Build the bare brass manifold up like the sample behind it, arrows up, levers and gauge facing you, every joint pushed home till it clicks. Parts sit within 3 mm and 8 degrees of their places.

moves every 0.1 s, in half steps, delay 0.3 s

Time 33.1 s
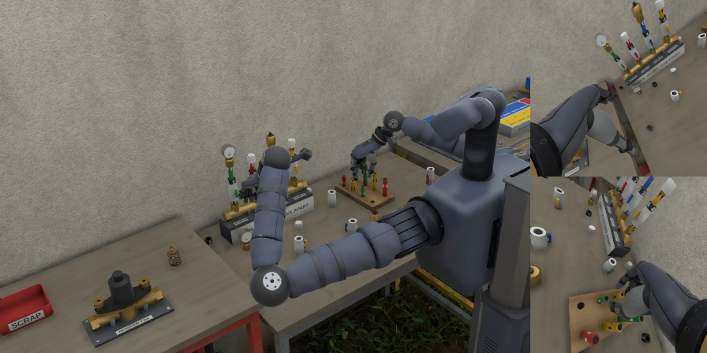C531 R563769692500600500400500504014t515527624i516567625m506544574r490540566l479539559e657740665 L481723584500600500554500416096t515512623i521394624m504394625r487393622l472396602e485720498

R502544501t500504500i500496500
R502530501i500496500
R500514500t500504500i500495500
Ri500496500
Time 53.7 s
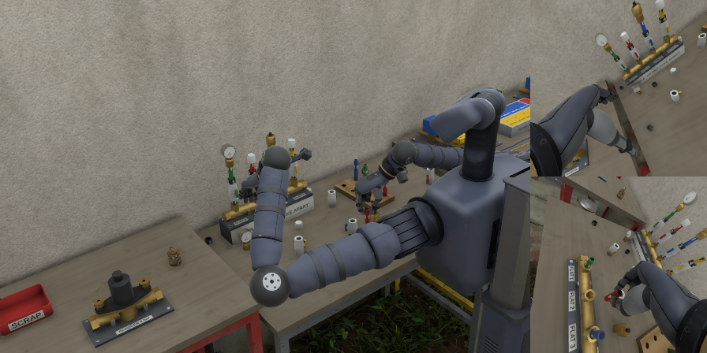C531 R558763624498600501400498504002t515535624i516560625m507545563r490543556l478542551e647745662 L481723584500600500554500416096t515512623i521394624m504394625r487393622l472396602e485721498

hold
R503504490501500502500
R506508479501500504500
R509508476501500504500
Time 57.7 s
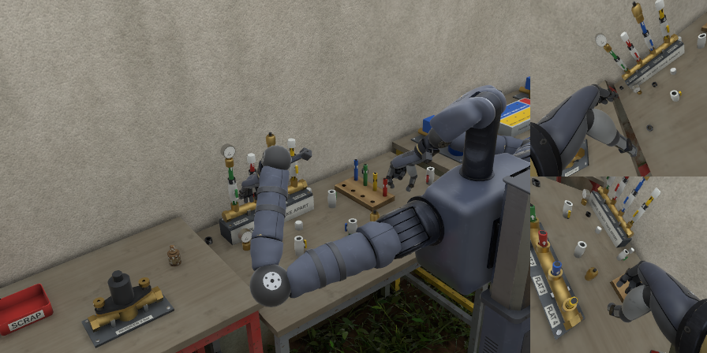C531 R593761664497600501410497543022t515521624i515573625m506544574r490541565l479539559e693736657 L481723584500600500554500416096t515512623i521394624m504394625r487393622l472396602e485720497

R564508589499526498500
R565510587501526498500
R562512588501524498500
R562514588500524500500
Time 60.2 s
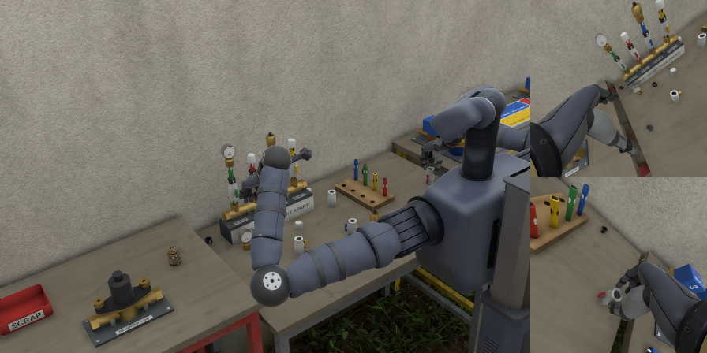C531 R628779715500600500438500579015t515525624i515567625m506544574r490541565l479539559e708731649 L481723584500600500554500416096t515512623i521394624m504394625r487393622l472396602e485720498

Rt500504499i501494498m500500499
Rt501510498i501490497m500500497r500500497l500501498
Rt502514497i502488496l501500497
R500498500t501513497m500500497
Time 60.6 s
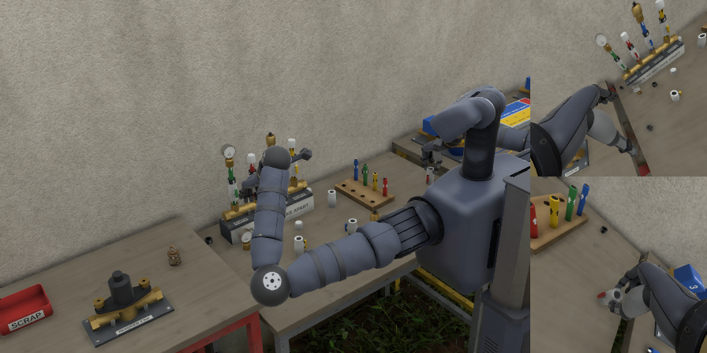C531 R628779715500600500438500579014t515525624i515565626m506544574r490541565l479539559e708731649 L481723584500600500554500416096t515512623i521394624m504394625r487393622l472396602e485720498

R499484498t501513497i502488497m500500497r500500497l501501497
R494470492500498500500m500500497l501501497
R479464473500490500500m500500497r500500497
R462464450500484500500m500500497r500501497l500500498
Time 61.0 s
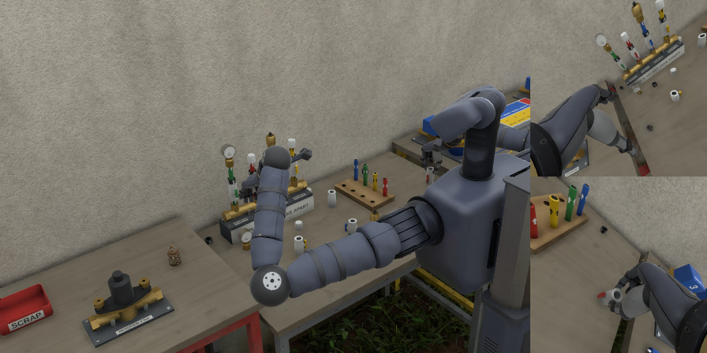C531 R628779715500600500438500579011t515527624i516563625m506544571r490541563l479539557e708731649 L481723584500600500554500416096t515512623i521394624m504394625r487393622l472396602e485720498

R449466431500478500500
R439468420500474500500m500500497r500501497l500500498
R436472417500470500500
R436472417500468500500m500500497r500501498l500501499
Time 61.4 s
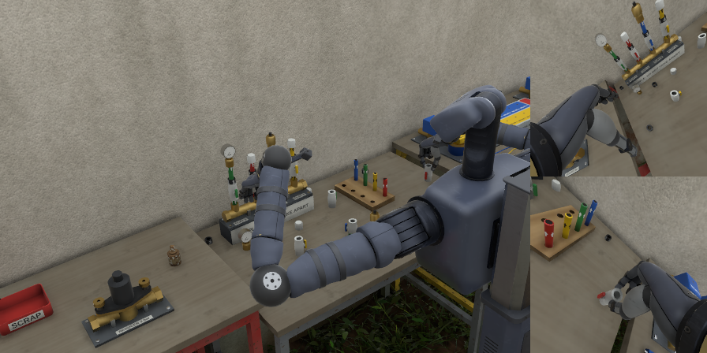C531 R622772708500600501432500573011t515527624i516563625m506544567r490541559l479540553e707730650 L481723584500600500554500416096t515512623i521394624m504394625r487393622l472396602e485720498

R436474417499468502500e474504518
R437476416499466502500
R437476416500464500500m500501499r500501499l500501499
R437478416500464500500
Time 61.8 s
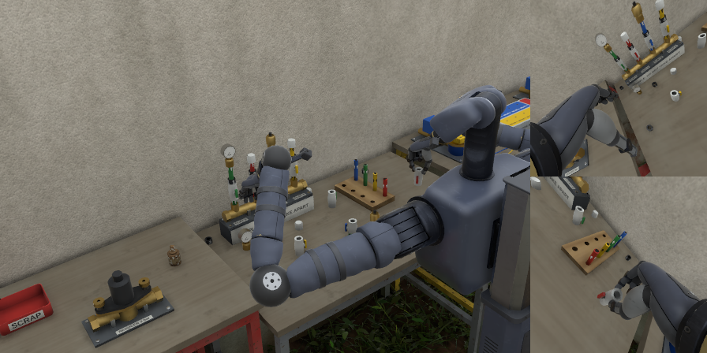C531 R608765690500600501417499556011t515527624i516563625m507544564r490542557l479540552e703731653 L481723584500600500554500416096t515512623i521394624m504394625r487393622l472396602e485720498

R435478415498464499500
R437478416498466501500
R436478417499466502500
R436478417499464502500
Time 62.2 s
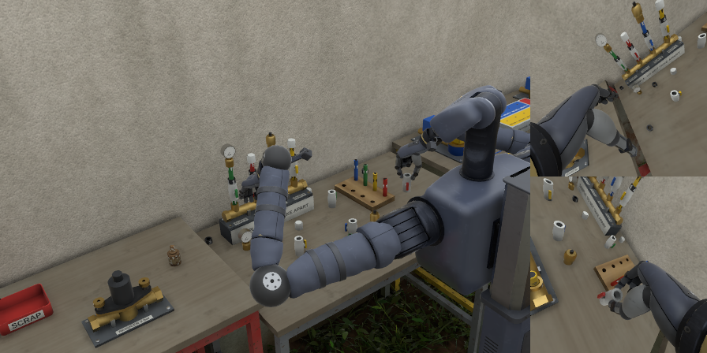C531 R595761672499600501406499533012t515527624i516563625m507545563r490543556l478542551e693734658 L481723584500600500554500416096t515512623i521394624m504394625r487393622l472396602e485720498

R435480415500464500500
R435480415500466500500
R437480416499468502500
R437480416499470502500
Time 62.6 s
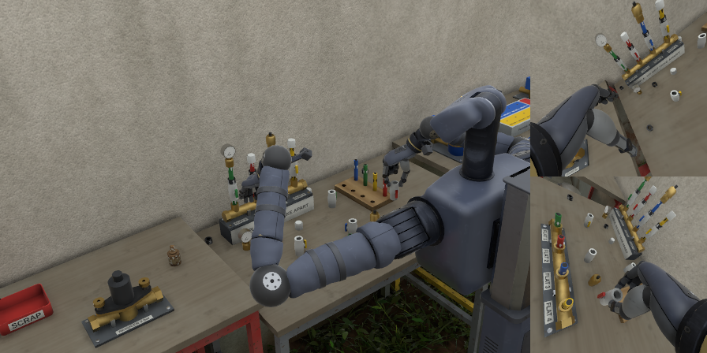C531 R581756654498600500400498507012t515527624i516563625m507545563r490543556l478542551e676737663 L481723584500600500554500416096t515512623i521394624m504394625r487393622l472396602e485720498

R437480416499472502500
R438480418498474499500
R447484429498478499500
R460488445499484502500t502513496
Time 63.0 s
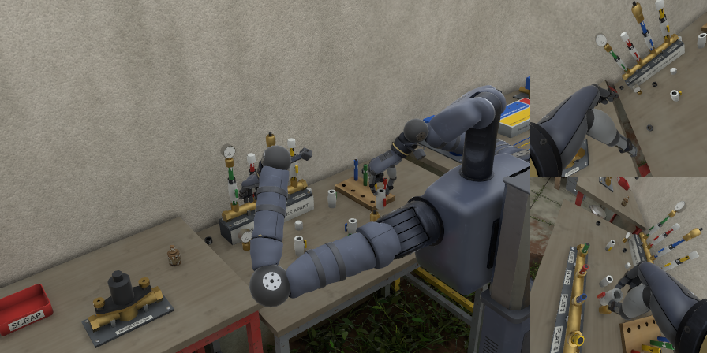C531 R567752636498600500401498484012t515527624i516563625m507545563r490543556l478542551e656738666 L481723584500600500554500416096t515512623i521394624m504394625r487393622l472396602e485720498

R479492471499492502500e470490498
R494496490
hold
hold
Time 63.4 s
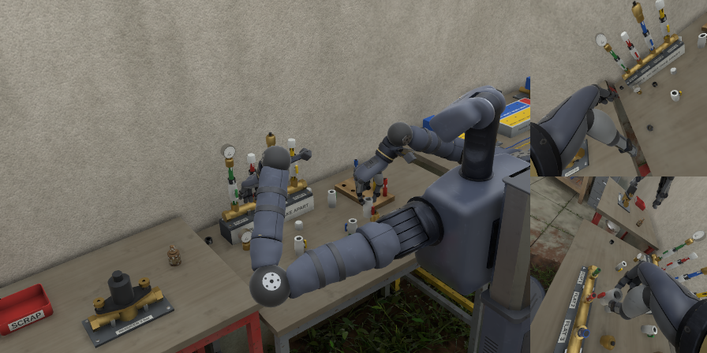C531 R556749622498600499405498469012t516527624i516563626m507545563r490543556l478542551e642736665 L481723584500600500554500416096t515512623i521394624m504394625r487393622l472396602e485720498

R506508493498498499500
R513514485
R515516483498498501500
R514514487498498501500
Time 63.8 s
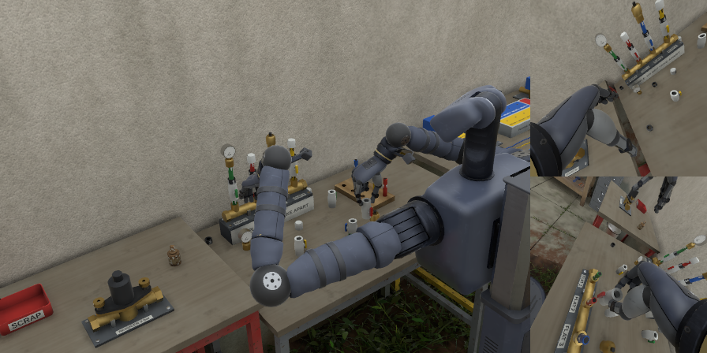C531 R556749622498600499405498469012t516527624i515563626m507545563r490543556l478542551e643736665 L481723584500600500554500416096t515512623i521394624m504394625r487393622l472396602e485720498

R508516494
R502518499
R500518500
R500516500
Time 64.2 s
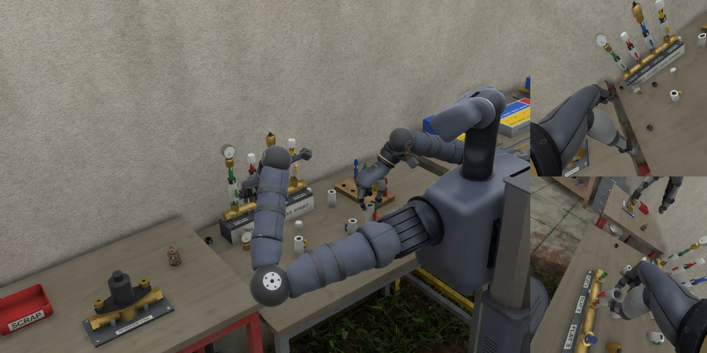C531 R559752619497600497405497468012t516527624i515563626m507545563r490543556l478542551e645739664 L481723584500600500554500416096t515512623i521394624m504394625r487393622l472396602e485720498

R500510500
hold
hold
R500512500t501514496i502485495
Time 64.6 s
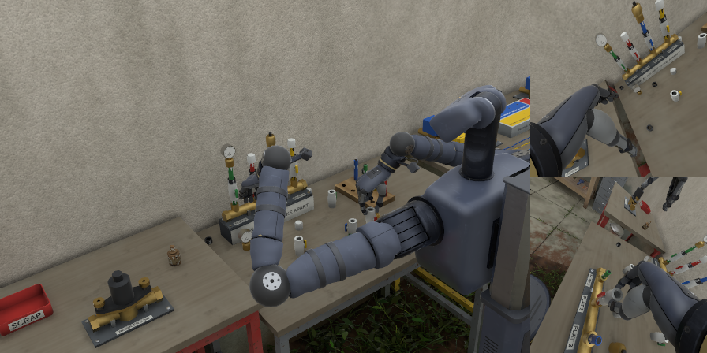C531 R559756618497600497405497468011t516528624i515563626m507545563r490543556l478542551e646741664 L481723584500600500554500416096t515512623i521394624m504394625r487393622l472396602e485720498

R502520499t501517496i503483494
R502522499i503482494
Rt501513497i502487496
R499504502t500505499i500496499
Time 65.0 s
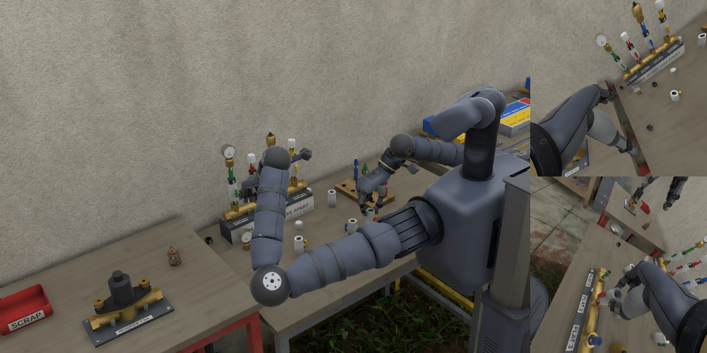C531 R559757618497600497405497468011t516527624i515563625m507545563r490543556l478542551e646742663 L481723584500600500554500416096t515512623i521394624m504394625r487393622l472396602e485720498

R501496502t500499500i499501500
R502496501t500498500i500502500
R500494500t500497500i500503500
R500478500503500497500t500496500i500504500
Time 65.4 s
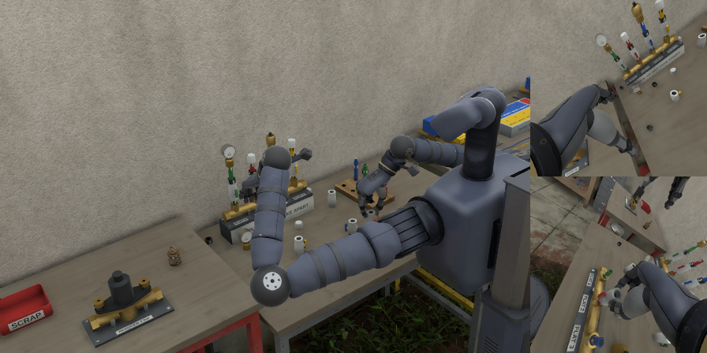C531 R559757618497600497405497467012t516527624i515564625m507545563r490543556l478542551e646742663 L481723584500600500554500416096t515512623i521394624m504394625r487393622l472396602e485720498

R498464499505500495500t500495500i500507500m500499505r500498504l500499504
R499474498t500497500m500499506r500499504l500499503
R500490500502500499500t499499500m500500506r500498507l501498506
Rm500500506l500500503
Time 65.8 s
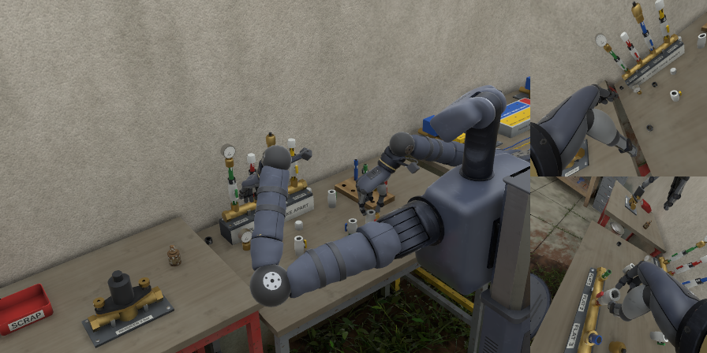C531 R559753618499600499405499467019t516522624i515569626m507545564r490542556l478541551e644738664 L481723584500600500554500416096t515512623i521394624m504394625r487393622l472396602e485720498

Rt500504500i500495500m500499506r500499506l501499505
Rt500512500i500488500
Rt500505499i500495499r500500502
Rt500501500i500497499r500500501
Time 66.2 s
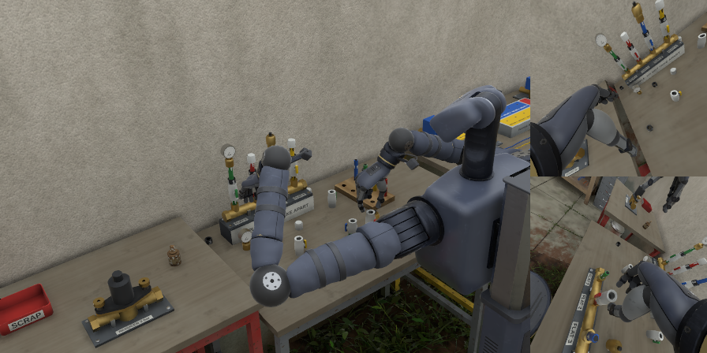C531 R559752618500600500405500467021t515522624i515572626m507544572r490540564l478540557e643737664 L481723584500600500554500416096t515512623i521394624m504394625r487393622l472396602e485720498

Rt500502500i500497500
Rt500501501i500497501
Rt500503500
Rt500502500i500499500
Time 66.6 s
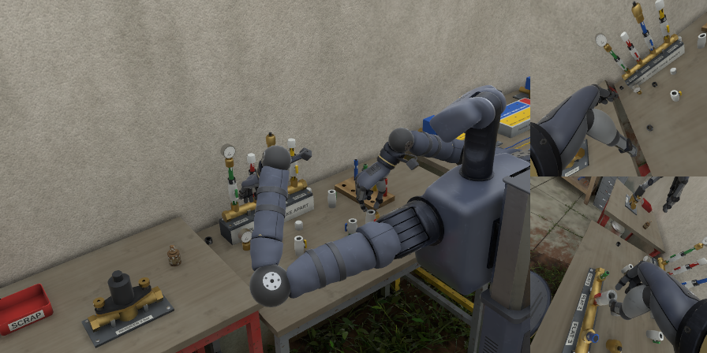C531 R559752618500600500405500467011t515527624i515565625m507543574r490540566l479539559e643737664 L481723584500600500554500416096t515512623i521394624m504394625r487393622l472396602e485720498

Rt500508498i501492497m500500499r500500499l500500499
Rt500502500i500499500m500501500r499500500l500500501
R500502500t500503499i501495499r500500499l500499500
R500510500t501507498i502491498m500500497r500500497l500500498
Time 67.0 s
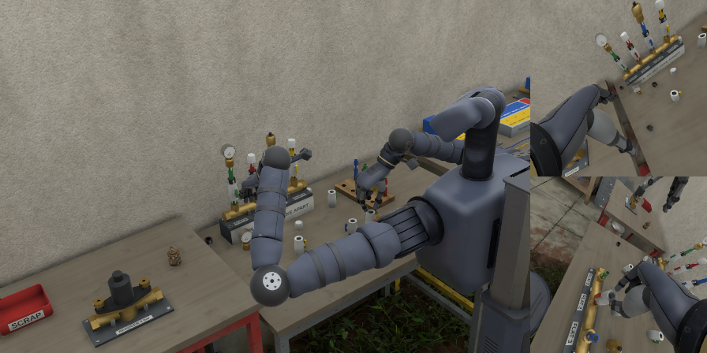C531 R559752618500600500405500467005t515531624i516561625m507543574r490540566l479539559e643737664 L481723584500600500554500416096t515512623i521394624m504394625r487393622l472396602e485720498

R500520500t500499501i500502501m499500500r500500501l501500500
R500524500i499505501r500500501l500500501
R500526500m500500502
R500536500t498492502i498507501
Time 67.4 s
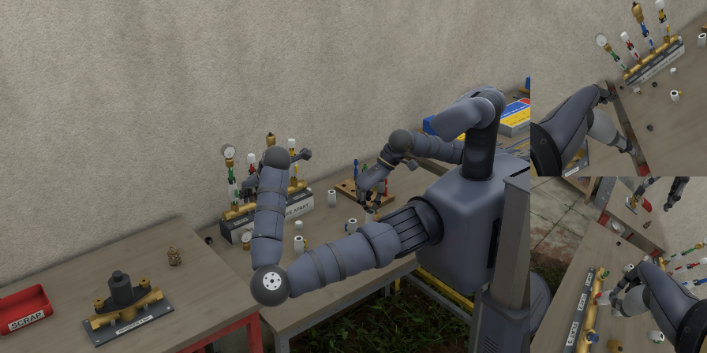C531 R559754618500600500405500467000t516538622i517553624m506544572r490540564l479539558e643738664 L481723584500600500554500416096t515512623i521394624m504394625r487393622l472396602e485720498

R499542502t497491503i498508502
R499534504t497490503
Rt497489504i498510503
Rt496487504i498511503
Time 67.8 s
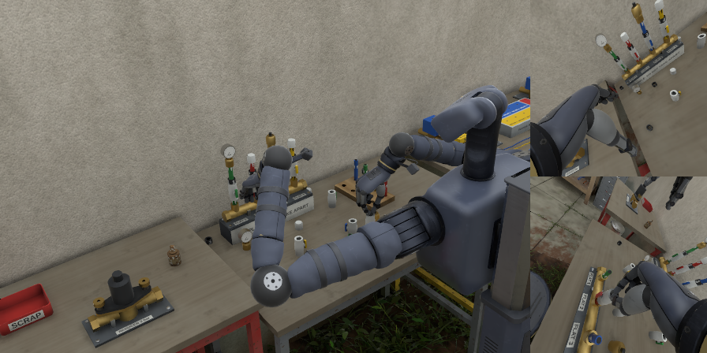C531 R559755618499600500405499467000t517539622i516555624m506544574r490540566l478539560e644740664 L482723584500600500554500416096t515512623i521394624m504394625r487393622l472396602e485720497

Rt496486504i498512503
R499532502t496484504i498513503
R498518501t496483504i498514503
R497500503t495477503i497518502
R496484507500514500500t495466502i497529501
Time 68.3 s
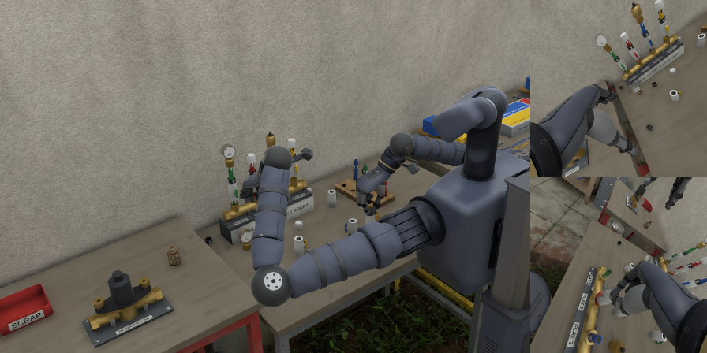C531 R559755618499600500405499467000t517539623i516556624m506544574r490540566l478539560e644740664 L482723584500600500554500416096t515512623i521394624m504394625r487393622l472396602e485720497

R495470511499530502500t499482499i498524499
R491468516499544502500t502499499i501504499
R489476524500550500500t503509499i502493500
R486488527500554500500i501490500
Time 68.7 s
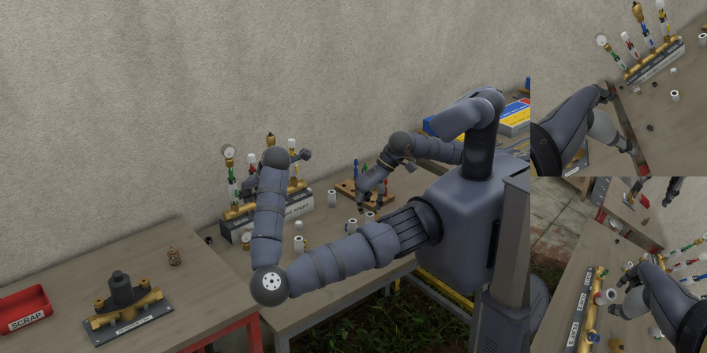C531 R558752620500600500403500478036t512511625i513581626m506544574r490540566l478539560e643737664 L481723584500600500554500416096t515512623i521394624m504394625r487393622l472396602e485720498

R484496529500554500500 L499502502
R485500529500554500500
R486502527500554500500t500501500i500499500
R487506525502556499500
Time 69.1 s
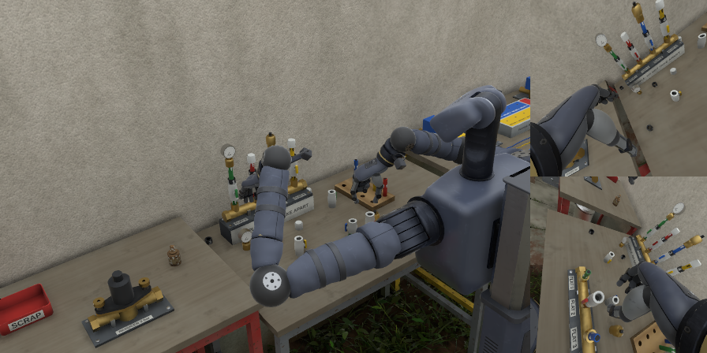C531 R555749625500600500401500517024t515520624i515574625m506544574r490540566l478539560e639734665 L481723584500600500554500416096t515512623i521394624m504394625r487393622l472396602e485720498

R487510523501554498500e465490492
R485514523500554500500e471476498
R488518521500554500500e473460501
R490520522502554501500e473454501
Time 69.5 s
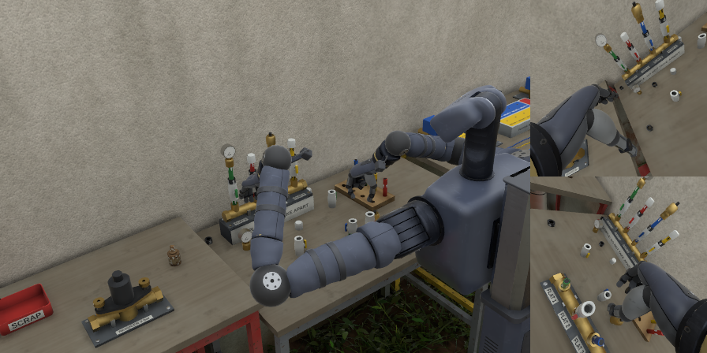C531 R552750631500600500416500554023t515520624i515573625m506544574r490540566l478539560e632733663 L481723584500600500554500416096t515512623i521394624m504394625r487393622l472396602e485720498

R491524518500554500500e471456498 L501500498
R492528514500556500500e465462492
R494532513500556500500e460464487
R495536509500554500500e461470485
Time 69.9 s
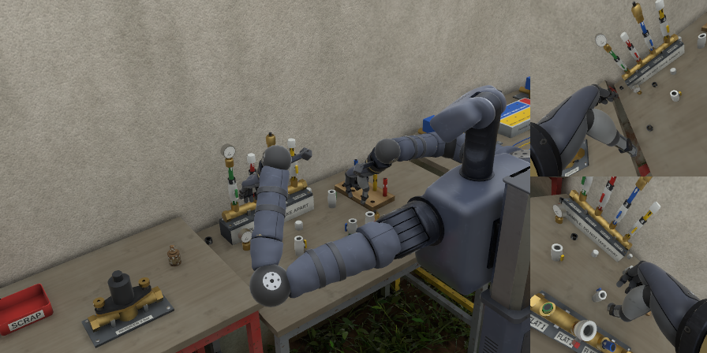C531 R550754635500600500440500580023t515521624i515573625m506544574r490540566l478539560e628726663 L481723584500600500554500416096t515512623i521394624m504394625r487393622l472396602e485720498

R498542506500550500500e461474483
R499552504500532500500e476480489
R499558502500512500500e487480494
R500538500e496486499
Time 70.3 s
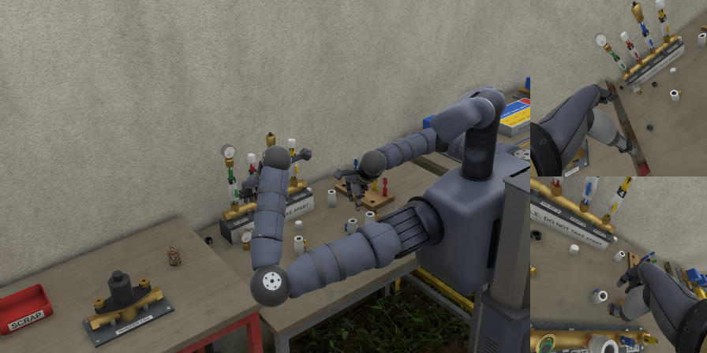C531 R549762638500600500481500598023t515521624i515573625m506544574r490540566l478539560e618718660 L481723584500600500554500416096t515512623i521394624m504394625r487393622l472396602e485720498

R502514501
R500500500
hold
hold
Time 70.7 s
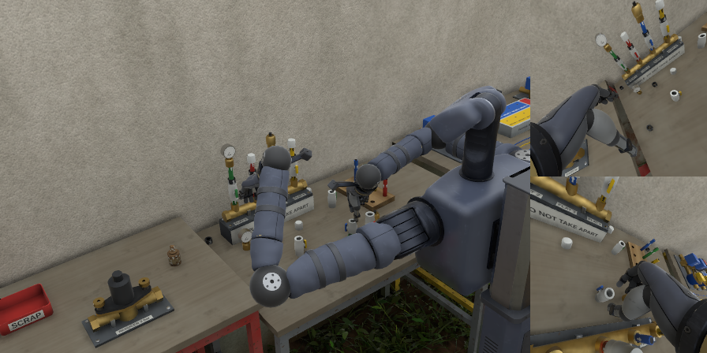C531 R549770638500600500486500599023t515521624i515573625m506544574r490540566l478539560e617715660 L481723584500600500554500416096t515512623i521394624m504394625r487393622l472396602e485721498

hold
R496510507
R494524513
R494534513
R498536508t500504500i500496500
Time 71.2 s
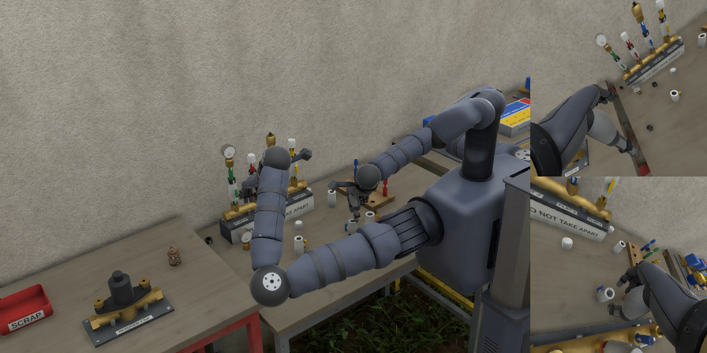C531 R548771638500600500486500599023t515521624i515573625m506544574r490540566l478539560e617716660 L481723584500600500554500416096t515512623i521394624m504394625r487393622l472396602e485721498

R499530502t500505500i500495500
R500520500t500505500i500495500
R500510500t500505500i500495500
Rt500504500i500495500
